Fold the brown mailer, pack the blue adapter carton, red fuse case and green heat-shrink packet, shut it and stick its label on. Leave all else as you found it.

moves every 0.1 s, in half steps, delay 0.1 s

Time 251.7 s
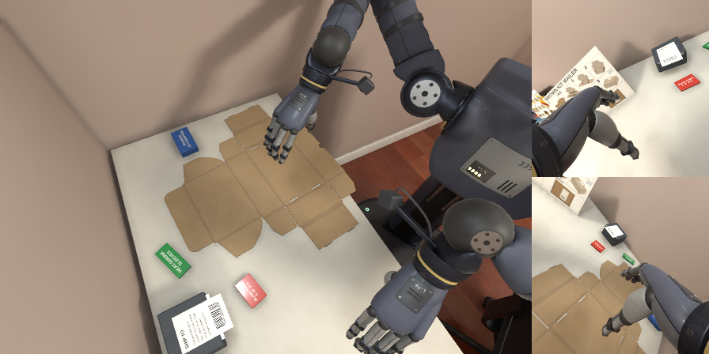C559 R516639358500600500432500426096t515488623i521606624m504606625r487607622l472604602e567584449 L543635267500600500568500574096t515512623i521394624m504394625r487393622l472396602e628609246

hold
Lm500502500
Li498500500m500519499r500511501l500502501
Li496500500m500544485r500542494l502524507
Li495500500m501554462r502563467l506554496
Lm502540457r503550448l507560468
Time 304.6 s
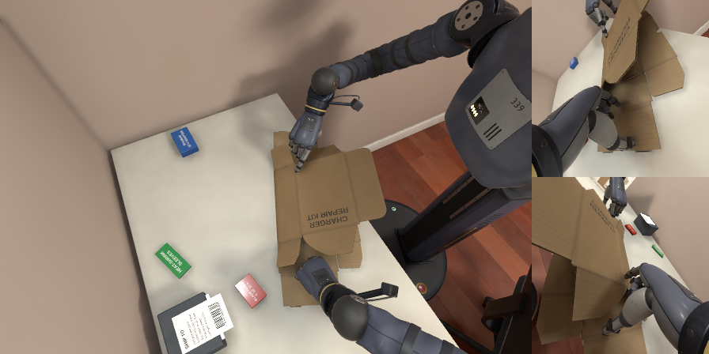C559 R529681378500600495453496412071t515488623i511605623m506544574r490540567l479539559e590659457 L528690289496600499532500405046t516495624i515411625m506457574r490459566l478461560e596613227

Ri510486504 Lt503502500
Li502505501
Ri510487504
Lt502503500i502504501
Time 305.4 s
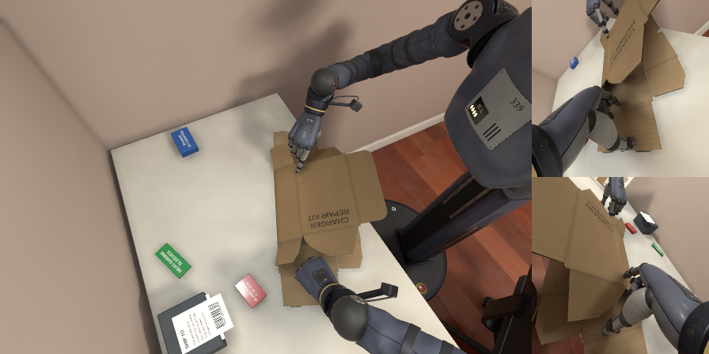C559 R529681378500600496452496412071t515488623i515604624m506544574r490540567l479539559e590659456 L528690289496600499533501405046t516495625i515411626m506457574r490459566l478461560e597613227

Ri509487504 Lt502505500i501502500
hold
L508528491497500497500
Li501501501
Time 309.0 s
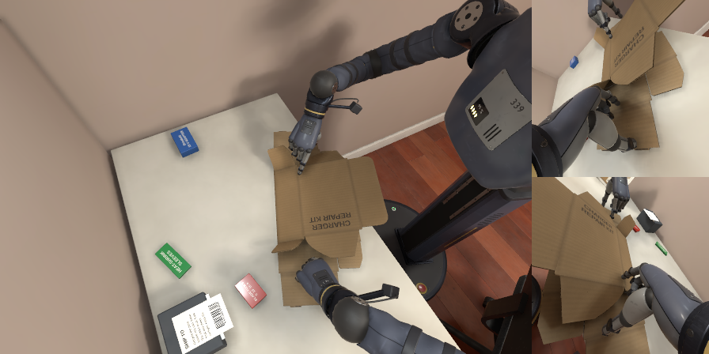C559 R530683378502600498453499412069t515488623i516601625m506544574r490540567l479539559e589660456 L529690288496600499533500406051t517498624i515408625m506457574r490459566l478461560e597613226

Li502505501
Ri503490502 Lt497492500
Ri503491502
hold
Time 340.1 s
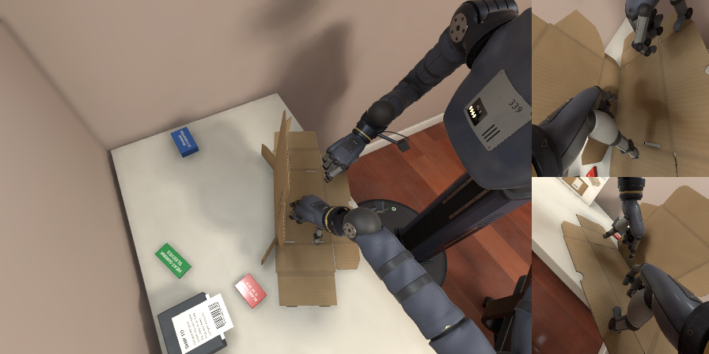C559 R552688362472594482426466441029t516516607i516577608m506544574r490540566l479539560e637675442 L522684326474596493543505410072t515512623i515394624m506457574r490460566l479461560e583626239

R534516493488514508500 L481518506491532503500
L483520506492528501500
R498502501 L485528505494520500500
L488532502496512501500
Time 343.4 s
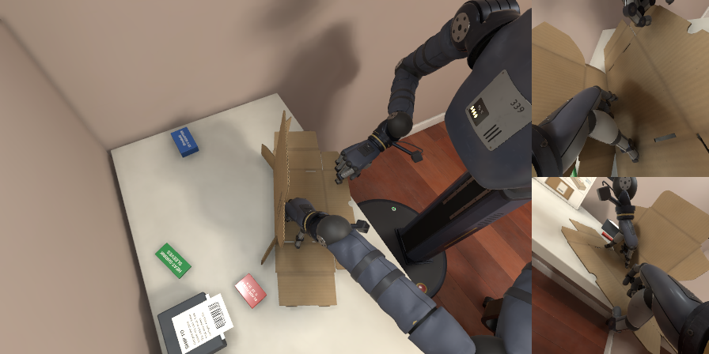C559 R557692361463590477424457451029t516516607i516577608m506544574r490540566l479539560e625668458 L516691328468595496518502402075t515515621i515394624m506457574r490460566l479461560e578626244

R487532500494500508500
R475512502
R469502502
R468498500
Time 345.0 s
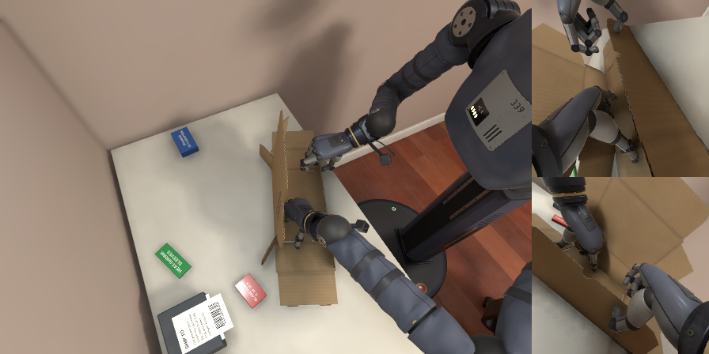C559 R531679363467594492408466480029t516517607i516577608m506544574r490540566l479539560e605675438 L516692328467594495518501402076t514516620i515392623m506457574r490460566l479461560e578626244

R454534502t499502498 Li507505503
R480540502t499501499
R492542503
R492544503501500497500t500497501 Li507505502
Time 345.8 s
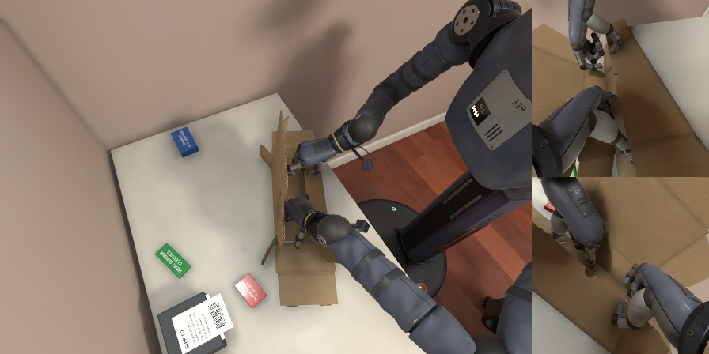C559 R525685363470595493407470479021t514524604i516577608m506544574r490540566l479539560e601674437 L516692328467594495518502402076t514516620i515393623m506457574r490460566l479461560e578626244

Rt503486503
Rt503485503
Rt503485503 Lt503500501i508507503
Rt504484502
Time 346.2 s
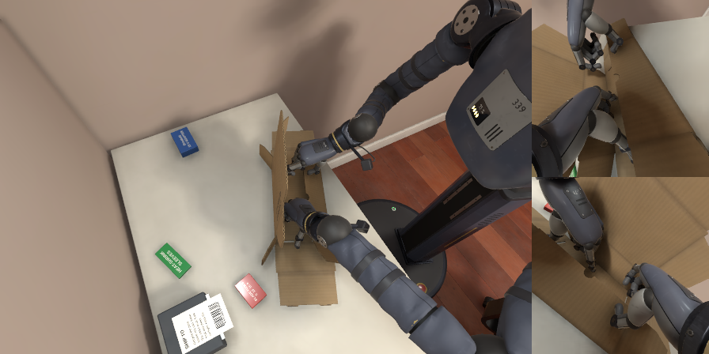C559 R524685363470595493407470479024t515522606i516577608m506544574r490540566l479539560e601674436 L516692328467594496518502402076t514516620i515393623m506457574r490460566l479461560e578626244

Rt504483502
R494536502t504483501 Li508508503
R496516501t504482501
R503496501t504482500 Lt503500500
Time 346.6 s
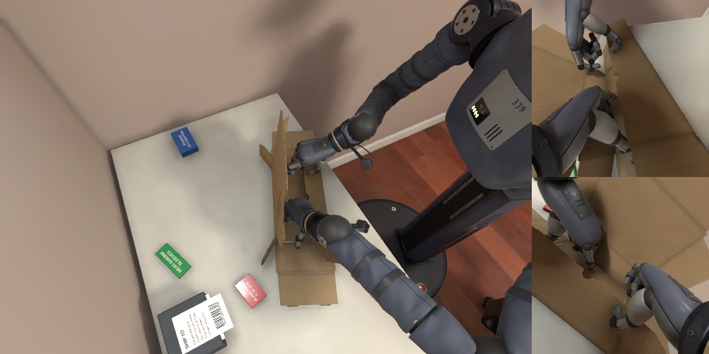C559 R524684364472596494407471479034t517512609i516577608m506544574r490540566l479539560e600674436 L516692328467594496518502402077t514516620i515393623m506457574r490460566l479461560e578626244

R523476501
R552468499t500499498 Li508509503
R569480498500496500500t499503498e528502514
R569492498501492497500
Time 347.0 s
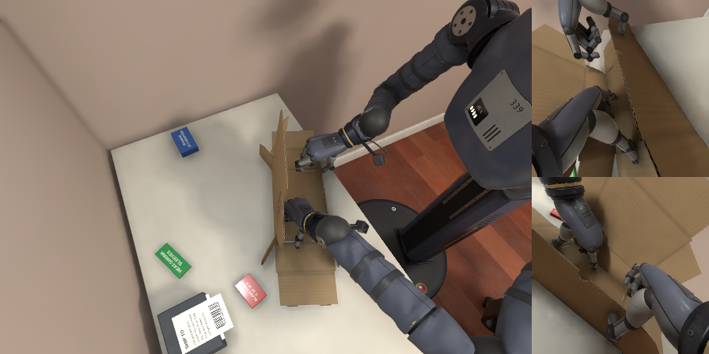C559 R532679363472596494407471479041t519504609i516577608m506544574r490540566l479539560e602675436 L516691328467594496518502402077t515517620i516393623m506457574r490460566l479461560e578626244

R542500499t498509498 Li507509504
R513502500499496498500t498509498
Li506510504
hold
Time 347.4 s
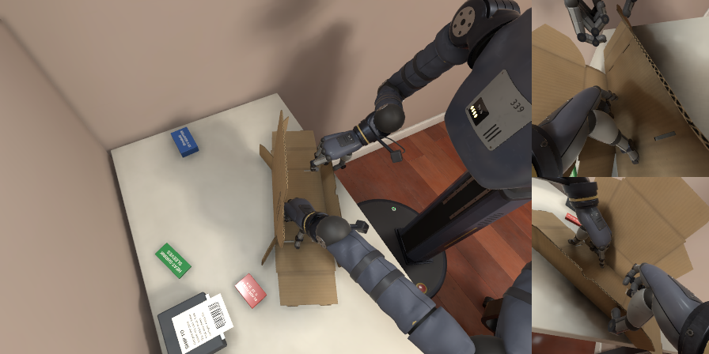C559 R540678363473596493407472475030t516515607i516577608m506544574r490540566l479539560e606675439 L516692328467594496518502402077t515517620i516394624m506457574r490460566l479461560e578626244

R497504499
Rt500501500
R497504497501500497500t499493509i499509511
R495504491504498492500t500489515i499515518
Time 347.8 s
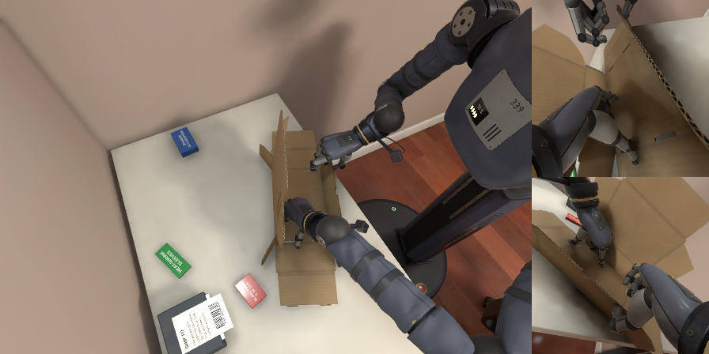C559 R540679363473596493407472475032t516515609i516580611m506544574r490540566l479539560e606675439 L516692328467594496518502402077t515517619i516395624m506457574r490460566l479461560e578626244

R496504487504496488500t499479515i499519514 Lt501498501
R496504487504496486500t497480507i500518503
R498504488504496486500t500485501
R498504488504494488500
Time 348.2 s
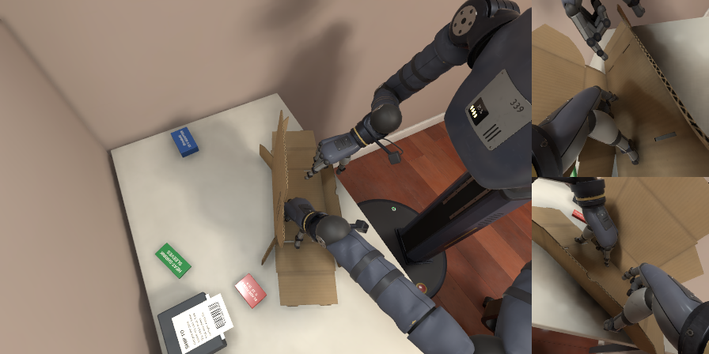C559 R541679361483598495406482471068t514491624i515604624m506544574r490540566l479539560e602675434 L516692328467594496518502402077t515517619i516395624m506457574r490460566l479461560e578626244

R498506488504494488500t501497499 Li505508503
R496506489504496488500
R496504487504496488500
R496504487504494488500
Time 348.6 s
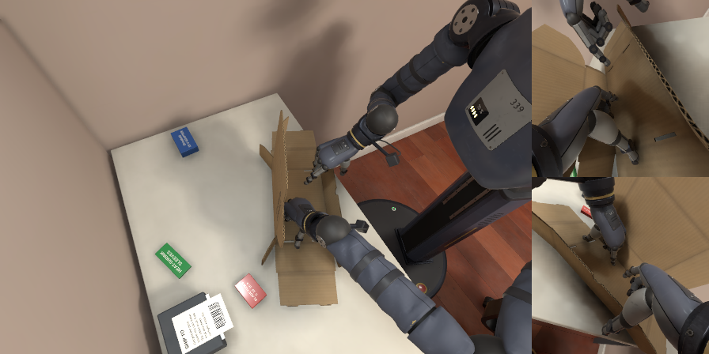C559 R541680358491600498406491467071t515488623i515605623m506544574r490540566l479539560e597675430 L516692328467594496518502402077t515517619i515395624m506457574r490460566l479461560e578626244

R496504489504494488500
R498506488504496486500
R497506486504496488500
R496506487504496488500
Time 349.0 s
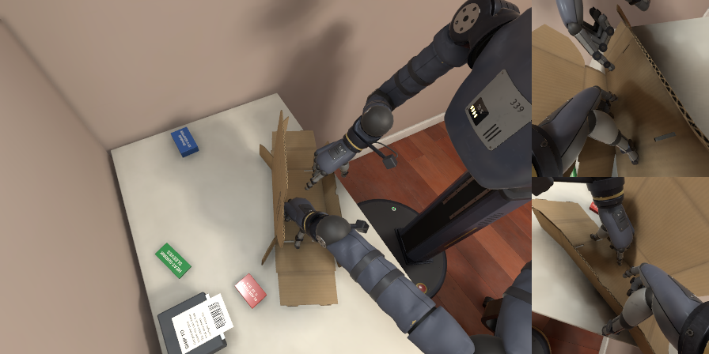C559 R542681355501600501407501464071t515488623i515605623m506544574r490540566l479539560e594675426 L516692328467594496518502402077t515517619i515395624m506457574r490460566l479461560e578626244

R496504487504496488500e478494484
R496504489504494488500e472490490
R498506488504494488500e472488492
R497506486504496486500e472488492
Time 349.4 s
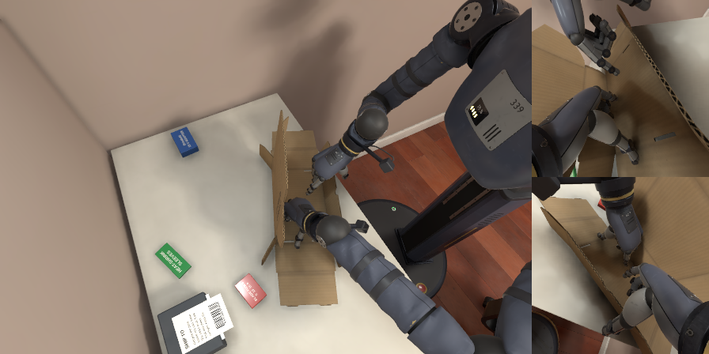C559 R542682353509599505409511460071t515488623i515605623m506544574r490540566l479539560e588673423 L516692328467594496518502402077t515517619i515395624m506457574r490460566l479461560e578626244

R495514491503494491500e481490500
R494528500501490496500
R494544506499486498500
R492554509500480500500
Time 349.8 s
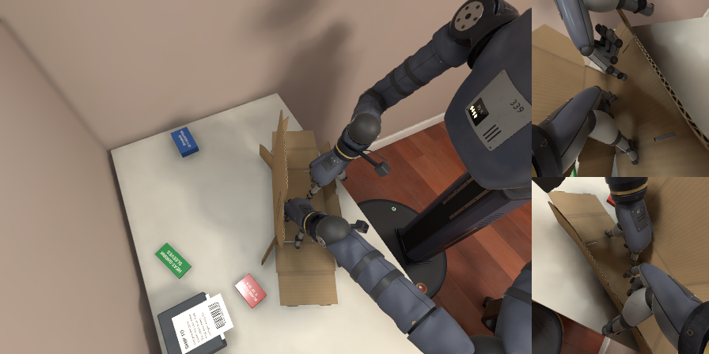C559 R542687352513599507413515454072t515488623i515605623m506544574r490540566l479539560e587672425 L516692328467594496518502402077t515517620i515395624m506457574r490460566l479461560e578626244

R490546509500476500500
R491532511501474497500
R487532513504474494500i502501500
R485530513506474492500i504501501
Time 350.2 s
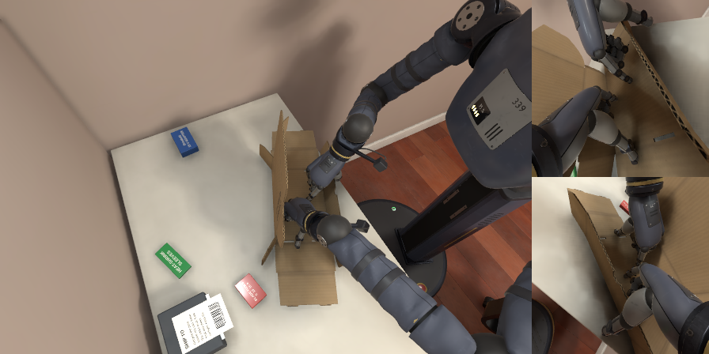C559 R540690354507600507423510437071t515488623i513604623m506544574r490540566l479539560e588670432 L516692328467594496518502402076t514517620i514394624m506457574r490460566l479461560e578626244

R487530513507474489500 Li507508503
R487530513509472489500i504502500
R489530510510478491500i505502499
hold
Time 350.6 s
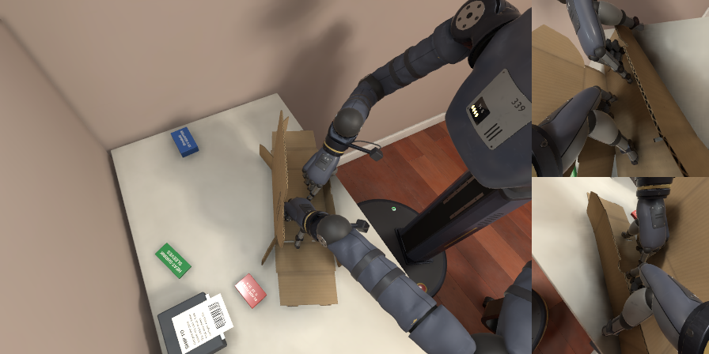C559 R538690356505600508436509424071t515488623i513605624m506544574r490540566l479539560e586668437 L516692329467594496518502402076t514517619i514395624m506457574r490460566l479461560e578626244

Li508507503
Rt500500499i505502499
Rt500502500 Li508507502
Rt500503500i506503499 L504520492t502490503i504509502
Rt500504501 L507482496491498492500t501482505i501513502
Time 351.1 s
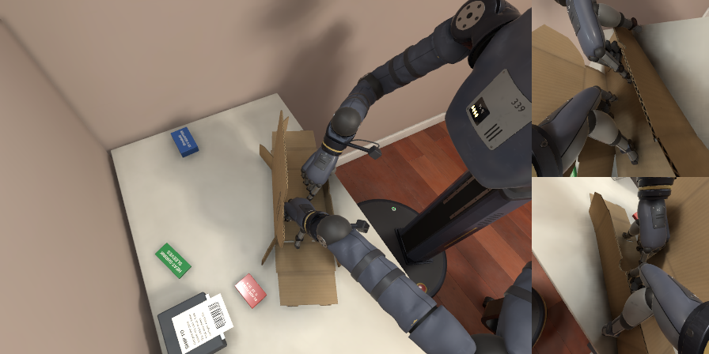C559 R538690356505600508436509424070t516489622i514604624m506544574r490540566l479539560e586668437 L516692328467594496518502402076t514517620i515395624m506457574r490460566l479461560e578626244

L509448489493494492500t501482504
R500528500511498488500i505504499 L507442458499484492500t500489501i499509499e518458467
Ri505505498 L510460429504474486500t500496498i499508491e539464453
R502528499 L511476418508470485500t500493493i499511485e551476451
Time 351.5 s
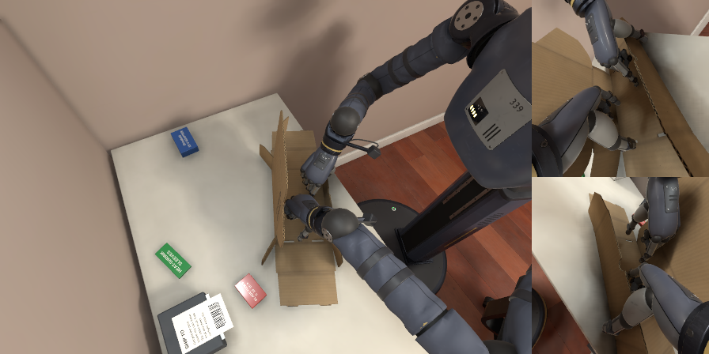C559 R537690357505600507436509423067t516492623i516604624m506544574r490540566l479539560e585667437 L519682322473596492527499404049t515497625i515410625m506457574r490460566l479461560e582619237

L510482423508470485500t501489485i501510484
Rt499500500i504505498 L509486432508468485500t500490484i500503492
Ri504506498 L508490442508468487500t500497491i501502496
L508496453509468489500t499500498i500500499
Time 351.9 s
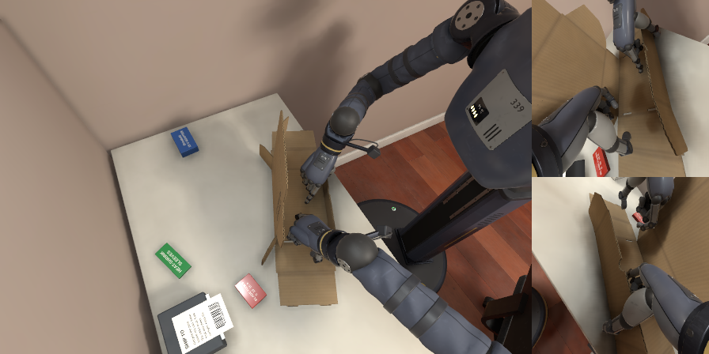C559 R537690357506600507436509424067t516492623i515604624m506544574r490540566l479539560e585668437 L523677307486599493549501413031t516485609i516422609m506457574r490460566l479461560e593616229

L508500460509468489500t500492499i501508497m500500498r500500498l500500498
Ri505506498 L506502462508468491500t500499499i500499500m500500501r500501500l501500500
L506502462508468491500t501494497i501505498m500500499r500500499l500500499
L506502462510466491500t500502499i499497501m500500501r500500501l500500501
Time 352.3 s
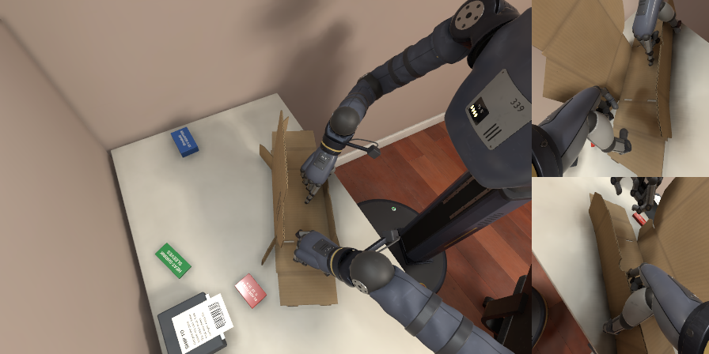C559 R538690357506600508436509424067t515492623i515604624m506544574r490540566l479539560e585668437 L526677298494600497568502427026t516482608i516425607m506457574r490460566l479461559e600615225

Ri504507498 L508502461509466489500t500502499
L510504465508468491500
L510506472508468493500i500499500
L511510482508468493500
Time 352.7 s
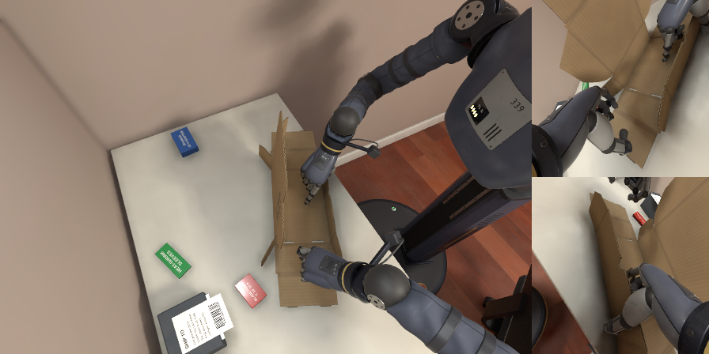C559 R538690357506600508436510423069t515492623i516609622m506544574r490540566l479539560e585668437 L529676291500600503585501447028t516483607i516423608m506457574r490460566l479461560e607613222

Rt500501501i504501500 L514512491509466495500
L516516499507466496500
Rt501501500i504499501 L518518503508466497500
Rt501500499i504498501 L518518504508466497500
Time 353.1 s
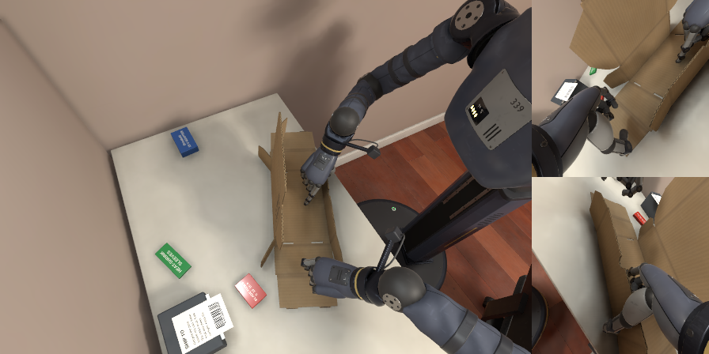C559 R538690357506600508436510423070t515492624i516610622m506544574r490540566l479539560e585668437 L534679290502600510595501470029t516483607i516423608m506457574r490460566l479461560e611615221

Ri503497501 L516518505509466497500
Rt500499500i503496502 L516518505508466497500e503508501
Rt500500501 L516516505508468497500
Ri503495503 L507510502
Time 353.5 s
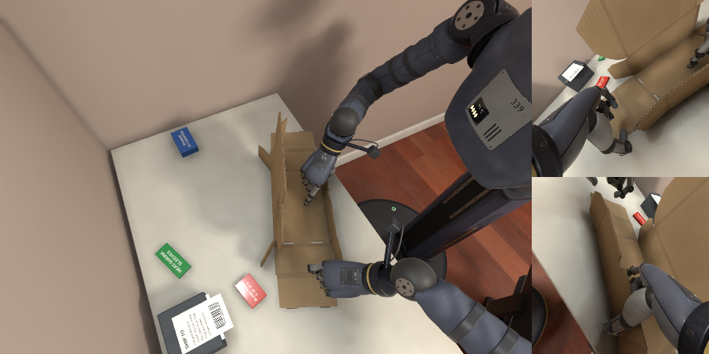C559 R538690356506600507436509423070t516492623i516610622m506544574r490540566l479539560e585668437 L538682292500599516600501496029t516483607i516423608m506457574r490460566l479461560e613617221

Ri503494502 L499506498501494497500
Rt499501500i503493503
Rt499500499
Ri503492503
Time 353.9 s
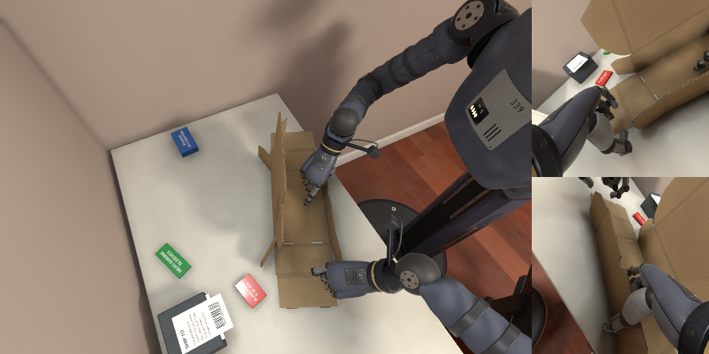C559 R537690356506600507437509423069t516493624i516609622m506544574r490540566l479539560e585668437 L539682292500598517600500502029t516483607i516423608m506457574r490460566l479461560e613617221

Ri503492503
Rt499500500i503492503
Ri503491503 L497502497
Rt500501501
Ri502490504
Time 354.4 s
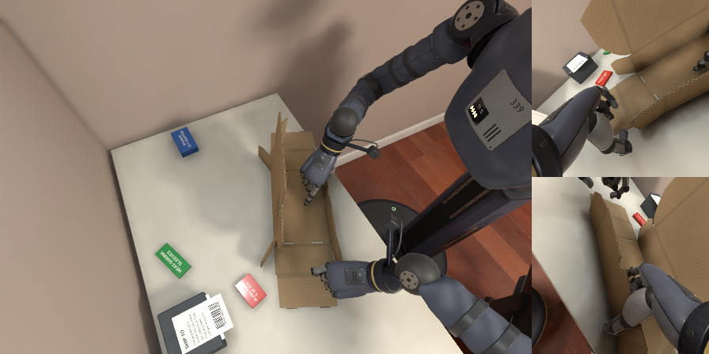C559 R537690356505600507436509423069t515492623i516608623m506544574r490540566l479539560e585668437 L539682292500599517600500501029t516483607i516423608m506457574r490460566l479461560e613617221

hold
Ri502489504
Rt500499499
Ri503488504
hold
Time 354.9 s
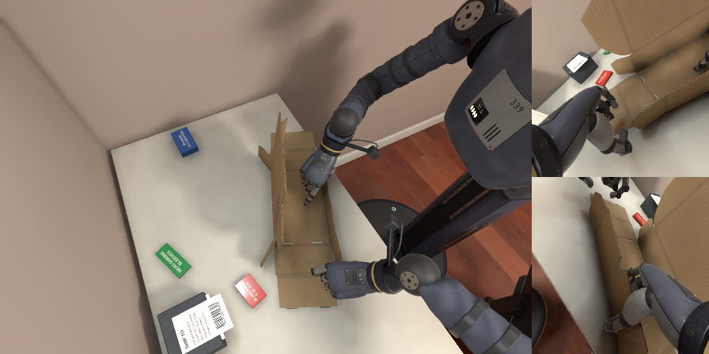C559 R537690356506600507437509423068t516493623i515607623m506544574r490540566l479539560e585668437 L539682292500598517600500501029t516483607i516423608m506457574r490460566l479461560e613617221

Rt500501501
Rt500501501i503488504
hold
hold
Rt500500499i503487504
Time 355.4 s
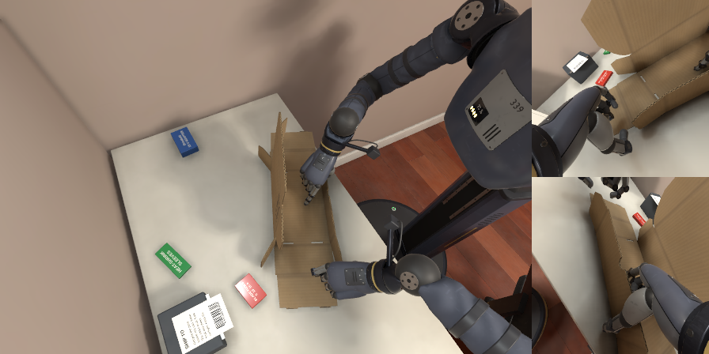C559 R537690356506600507437509423068t516493624i515607623m506544574r490540566l479539560e585668437 L539682292500598517600500501029t516483607i516423608m506457574r490460566l479461560e613617221

hold
hold
Ri502487504
hold
hold
Ri502486504
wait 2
Ri503486504
hold
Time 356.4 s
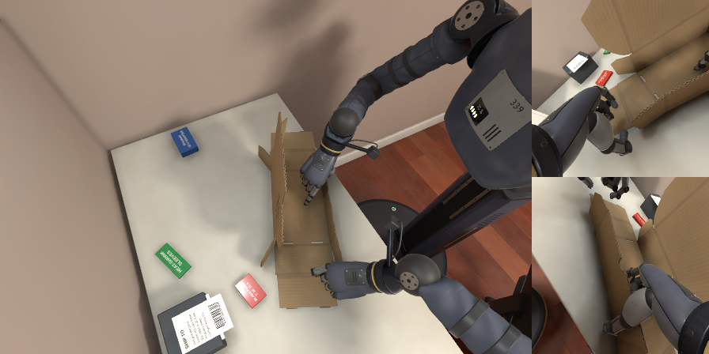C559 R537690356505600507437509423068t516493623i515606623m506544574r490540566l479539560e585668437 L539682292500598517600500501029t516483607i516423608m506457574r490460566l479461560e613617221

hold
hold
Ri503485504
Rt499500500
hold
hold
hold
hold
Ri503484504
hold
hold
hold
hold
hold
Ri502485504
Rt500499500
hold
Ri503485504
hold
hold
hold
Rt501501500
hold
hold
hold
hold
Rt499500500
hold
hold
hold
hold
hold
hold
hold
hold
hold
hold
Rt499500500
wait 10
Ri502485504
Rt501500500
hold
L498504501
L507514502
R504528507511502490500 L513526502
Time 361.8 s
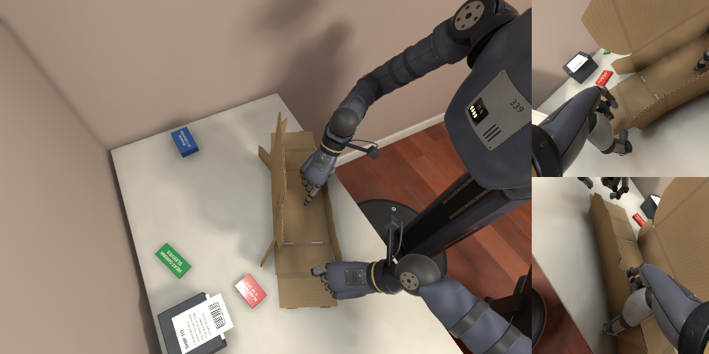C559 R537690356505600507437509423068t516492623i515606623m506544574r490540566l479539560e585668437 L540683292500598517600500501029t516483607i516423608m506457574r490460566l479461560e613617221

R506528506t499500500 L511532503
R506528504511502490500 L507532508
R504528505511502490500 L497520528
L483508544
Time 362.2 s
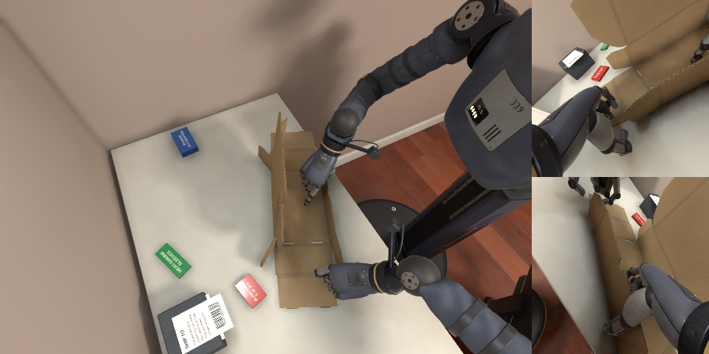C559 R537690356505600507435508424068t516492623i515606623m506544574r490540566l479539560e586668437 L542689293500598517600500501029t516483607i516423608m506457574r490460566l479461560e612621223

L458502533
L438502516
L433502514
L435502519e451510525
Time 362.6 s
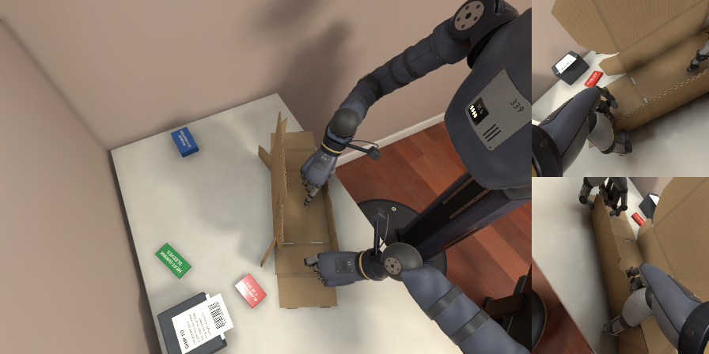C559 R537690356505600507435508424068t516492623i515606623m506544574r490540566l479539560e586668436 L533689300500598517600500501029t516483607i516423608m506457574r490460566l479461560e602626228

L441500532e447512530
L452502545e450520533
L466508556e454526538
L478512560e458526539
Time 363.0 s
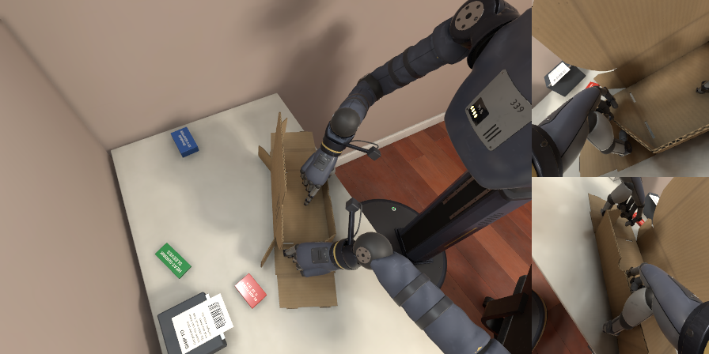C559 R537690356505600507435508424068t516492623i515606623m506544574r490540566l479539560e586668436 L522689308500598518600500501029t516484607i516423608m506457574r490460566l479461560e591630235

L494514563t501500500e465528539
L504512551e477524531
L498504501e502502499
L486498444e524478471
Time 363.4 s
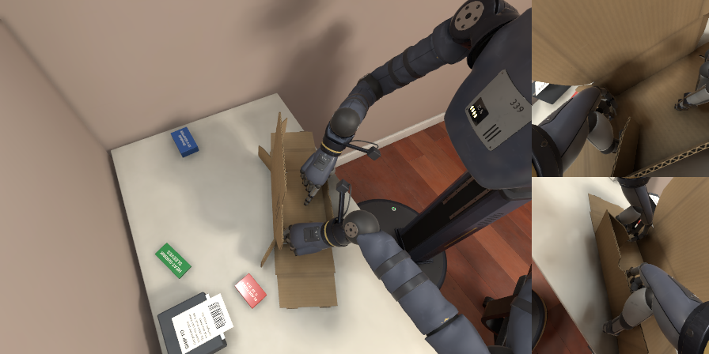C559 R537690356505600507435508424068t516492623i515606623m506544574r490540566l479539560e586668437 L521691319500598517600500501029t515483607i516423608m506457574r490460566l479461560e586634241

R506528504 L478494415t501500500e535468459
L479494412e537468460
L480494414e537470465
L475496420t499500500e529470472
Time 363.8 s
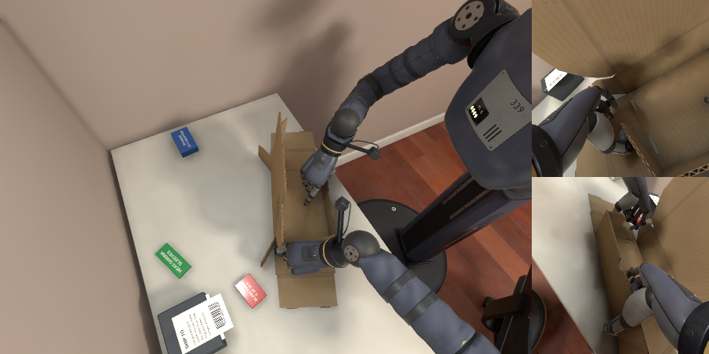C559 R537690355505600507435508424068t516492623i515606623m506544574r490540566l479539560e586668436 L518690302500598517600500501029t517483607i516423608m506457574r490460566l479461560e594626232

L461498446
L447500473
Ri503485504 L437502489
L436502492
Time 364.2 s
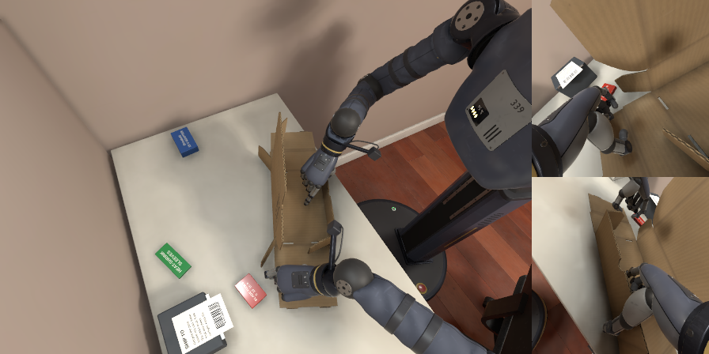C559 R537690355505600507435508424068t516492623i515606623m506544574r490540566l479539560e586668436 L509689291500598518600500501028t516483607i516423608m506457574r490460566l479461560e592624232

L438502497
L444502508
L467502528
L493502542
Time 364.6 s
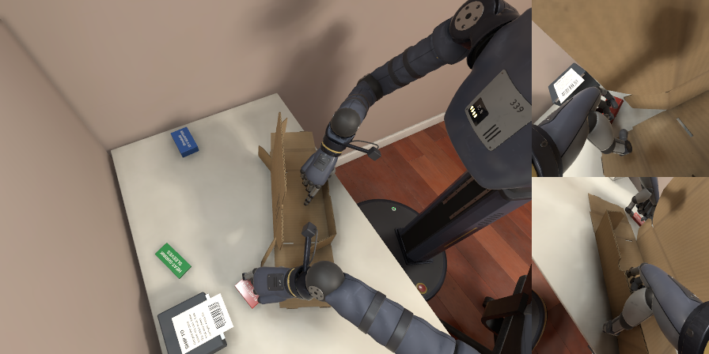C559 R537690355505600507435508424068t516492623i515606623m506544574r490540566l479539560e586668436 L497689292500598518600500501028t516483607i516423608m506457574r490460566l479461560e585626238

L526502534e504502499
L551502513e527496479
L564502502e537496471
L565504504e537498473
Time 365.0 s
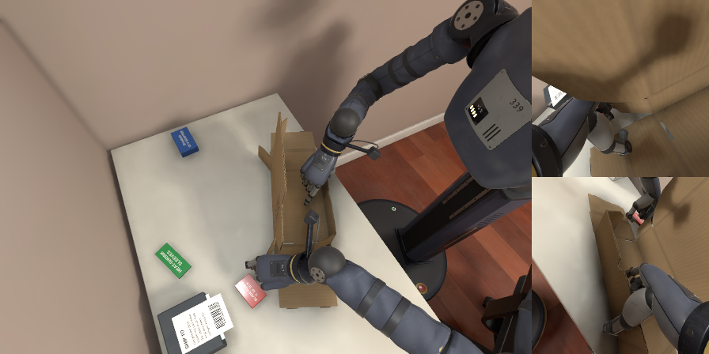C559 R537690355505600506435508424068t516492623i515606623m506544574r490540566l479539560e586668436 L503689298500599517600500501029t516483607i516423608m506457574r490460566l479461560e586626237

Rt501500500 L561504511500500500500
L556504522
L545506535
L536514545
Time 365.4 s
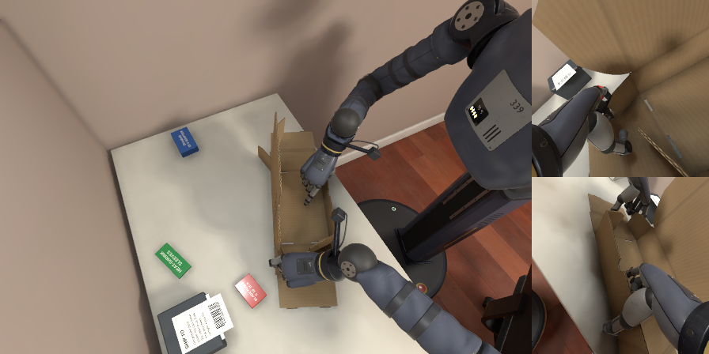C559 R537690355505600507435508424068t516492623i515606623m506544574r490540566l479539560e586668436 L518689301499598517600501502029t516483607i516422608m506457574r490460566l479461560e594627232

Rt499500500 L520518554495500497500
L510518562491500499500
L501514567489500499500e452526547
L497512568487500498500
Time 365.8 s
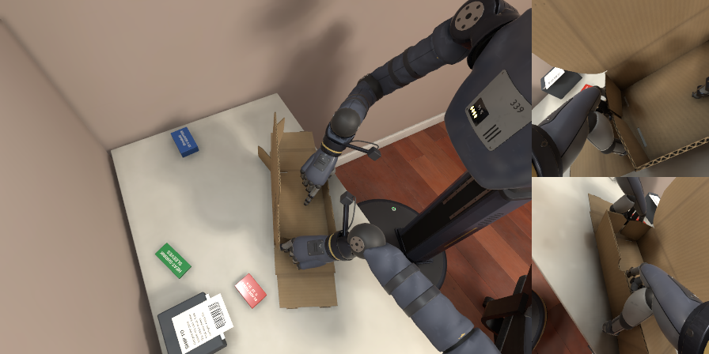C559 R537690355505600507435508424068t516492623i515606623m506544574r490540566l479539560e586668436 L522692311499599514600501502029t516483607i516423608m506457574r490460566l479461560e590632237

L494508570489502499500t501500500
L495504567491502499500
L506502544t502501500
Ri503485504 L511500522
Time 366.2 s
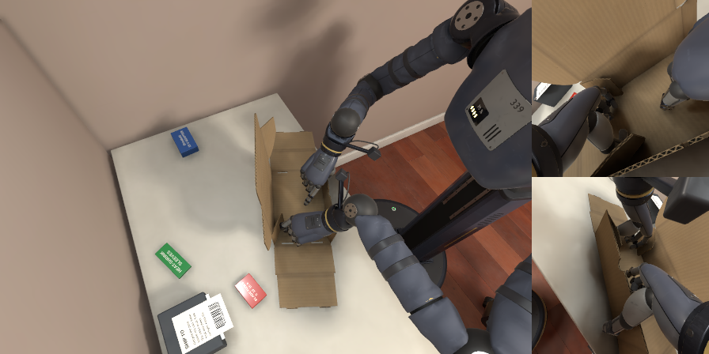C559 R537690355505600506435508424068t516492623i515606623m506544574r490540566l479539560e586668436 L523693326500600506600500502028t515483607i516423608m506457574r490460566l479461560e579638249

L493502504498500501500
L470502499t501501500
L472502499
L485502501
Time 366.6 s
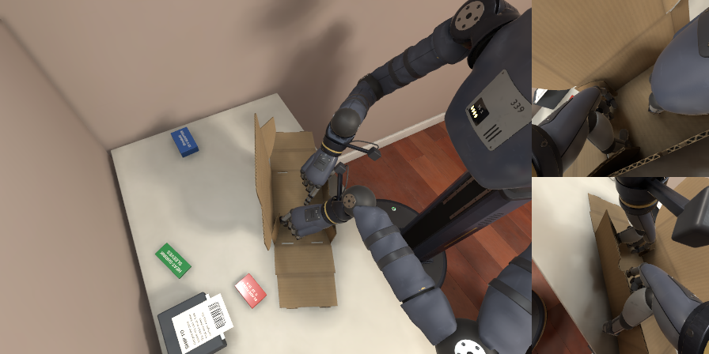C559 R537690355505600507435508424068t516492623i515606623m506544574r490540566l479539560e586668436 L521693328499600505600501502028t517483607i516423608m506457574r490460566l479461560e578638251

hold
hold
Li500499499
Lt500501500
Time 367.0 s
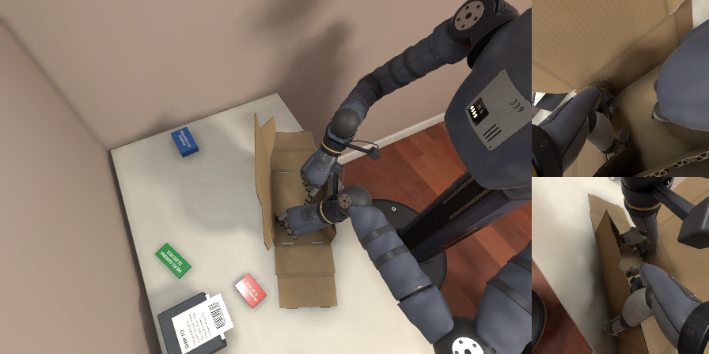C559 R537690355505600507435508424068t516492623i515606623m506544574r490540566l479539560e586668436 L520693328499600505600501502029t517484607i516423608m506457574r490460566l479461560e578638251

hold
Li500499500
Lt499500500
L499502492i500499501e501490491
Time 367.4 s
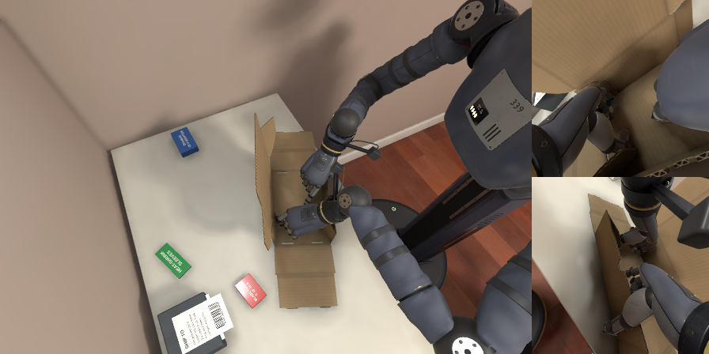C559 R537690355505600507435508424068t516492623i515606623m506544574r490540566l479539560e586668436 L520693328499600505600501502029t517484607i516423607m506457574r490460566l479461560e578638251

L505498458504498499500
Rt499500500 L510492427506498498500
L509490413503496497500
L505490412501492496500i500501500
